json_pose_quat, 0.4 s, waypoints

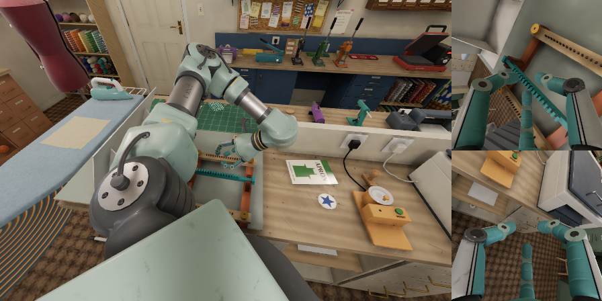R 540 -297 1100, 65 38 -66, 63 -76 18, 40, tips 0 -28 147, 24 13 147, -24 14 147. L 293 434 1065, -46 57 -68, 88 37 -29, 30, tips 0 23 147, 20 -11 146, -20 -11 147. Base. Head 57 46. Camera 69 68 1539, 37 59 -72, 84 -54 0
{"right": {"position": [0.540, -0.297, 1.100], "rotation": [0.061, -0.843, -0.343, -0.409], "gripper": 0.040, "thumb": [0.000, -0.028, 0.147], "index": [0.024, 0.013, 0.147], "middle": [-0.024, 0.014, 0.147]}, "left": {"position": [0.293, 0.434, 1.065], "rotation": [0.387, -0.553, -0.732, -0.096], "gripper": 0.030, "thumb": [0.000, 0.023, 0.147], "index": [0.020, -0.011, 0.146], "middle": [-0.020, -0.011, 0.147]}, "base": [0.000, 0.000, 0.000], "head": [1.000, 0.800]}

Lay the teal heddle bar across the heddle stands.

{"right": {"middle": [-0.025, 0.015, 0.146]}, "left": {"position": [0.402, 0.457, 1.100], "rotation": [0.177, -0.581, -0.771, -0.188], "gripper": 0.029, "thumb": [0.000, 0.024, 0.146], "index": [0.020, -0.012, 0.146], "middle": [-0.019, -0.011, 0.146]}}
